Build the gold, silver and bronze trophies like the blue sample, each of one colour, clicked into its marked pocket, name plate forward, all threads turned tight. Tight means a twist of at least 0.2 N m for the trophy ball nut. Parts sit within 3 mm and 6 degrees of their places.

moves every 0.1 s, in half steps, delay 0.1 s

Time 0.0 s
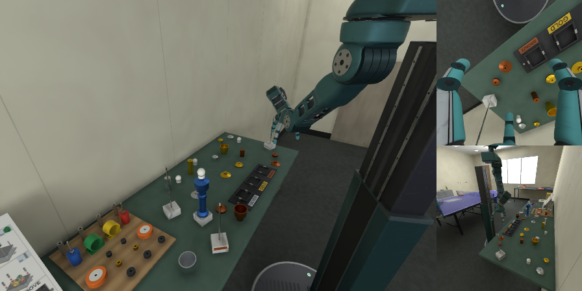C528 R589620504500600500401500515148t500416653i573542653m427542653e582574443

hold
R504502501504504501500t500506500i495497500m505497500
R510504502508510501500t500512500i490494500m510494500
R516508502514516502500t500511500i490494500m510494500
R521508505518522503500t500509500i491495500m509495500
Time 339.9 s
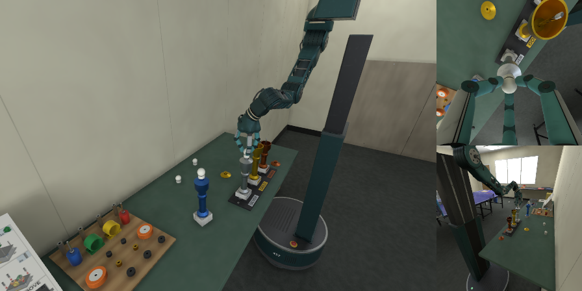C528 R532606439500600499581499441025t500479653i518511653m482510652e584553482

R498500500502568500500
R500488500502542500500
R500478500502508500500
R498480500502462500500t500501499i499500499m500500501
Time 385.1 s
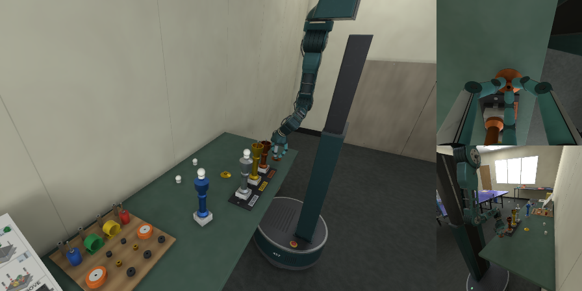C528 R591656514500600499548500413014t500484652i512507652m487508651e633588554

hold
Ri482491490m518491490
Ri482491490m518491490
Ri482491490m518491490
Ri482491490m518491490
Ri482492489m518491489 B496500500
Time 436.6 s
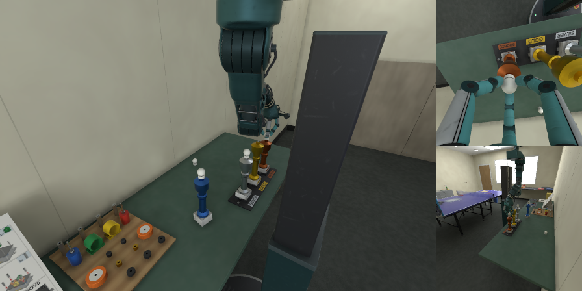C528 R566610492500600500402500480025t500480653i518511653m482511653e531570425

R498504500498616500500t500506498i493496498m507496497
R498502500498608500500
R500490500498570498500
R500478500498522500500
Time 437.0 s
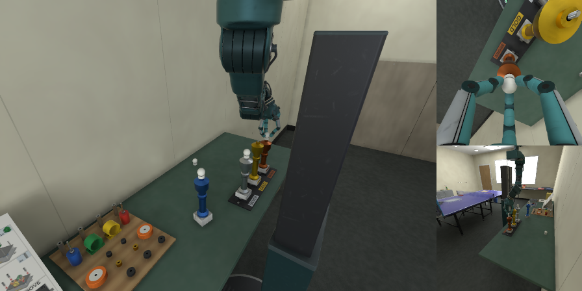C528 R566610492500600501415499553025t500480653i518510653m482510653e533558436

R500478500500462500500
R498488498500414500500t500499499i499500498m499501499
R499498496500392498500t500496500i501501498m495503501
R500500498500388498500t500494501i504502499
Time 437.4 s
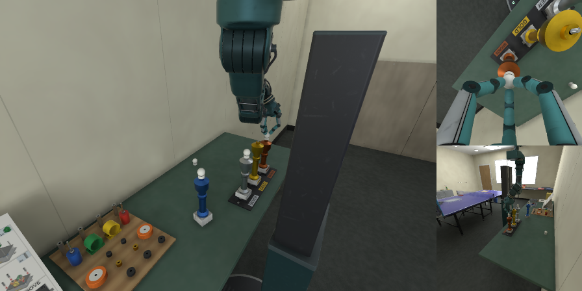C528 R565607492499600500402500520018t500482652i515509651m486508651e532561434

R502500498500388500500t500498501i502501501m498501501
R502502500500388500500t500501500
R500502498500388500500t500502500
R500502498500396500500
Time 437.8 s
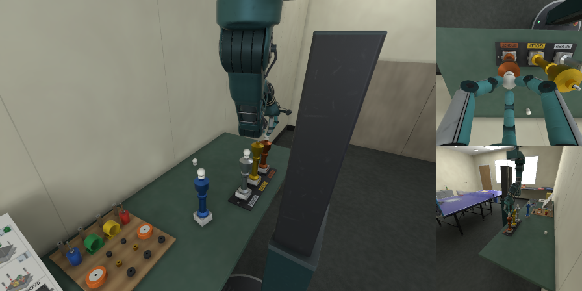C528 R566607492500600500418500443024t500479652i518510652m482510652e532571423

R500512498502432498500
R500524498502480500500
R500522500500540502500
R500512500498586502500
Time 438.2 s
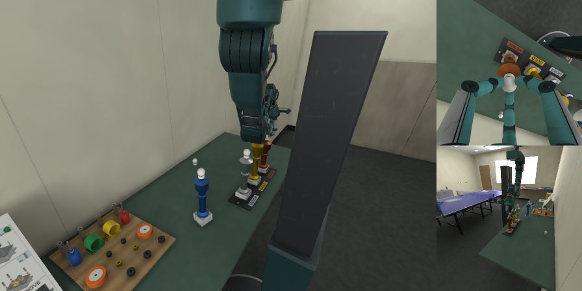C528 R566610491500600501443500418025t500480653i518510652m482510653e534574418

R498506500498610500500t500502500i499499501m503499500
R498504500498616498500t500503500i498499501m504498500
R500504500498616498500t500504499i496498500m505497499
R500504500498616500500t500505499i495497499m506496498
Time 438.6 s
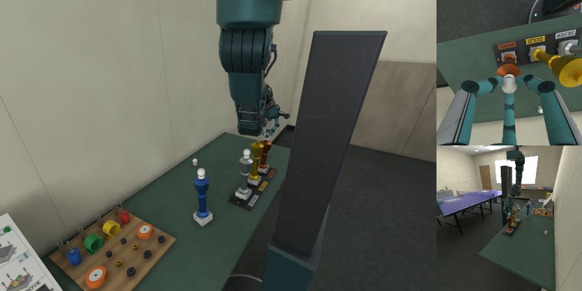C528 R566610492500600500402500480026t500479653i518511654m482510653e531570425

R500504500498616500500t500506498i494496497m507496497
R500502500498608500500
R500490500498570498500
R500478500498522498500
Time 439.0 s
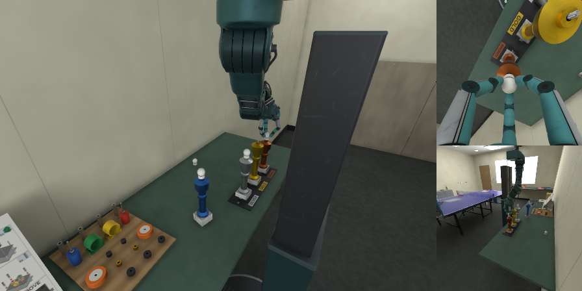C528 R566610492499600501415499553025t500479653i518510653m482510653e533558436

R500478500500460500500
R498488498500414500500t500499499i500500499m498501500
R499498496500392500500t500497500
R500500498500388500500t500496500i504502500
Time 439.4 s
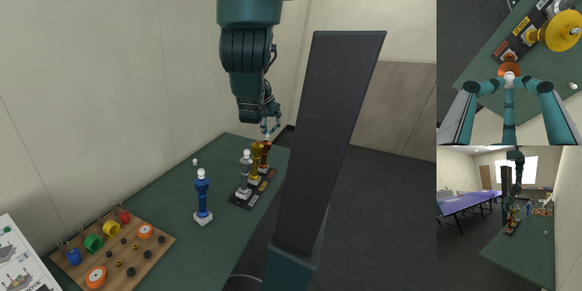C528 R566607492500600500402500520018t500482652i515509652m486508652e532561434

R502502498500388500500i502501501
R502502498500388498500t500501500
R500500498500388498500i499500500
R500498498500396500500
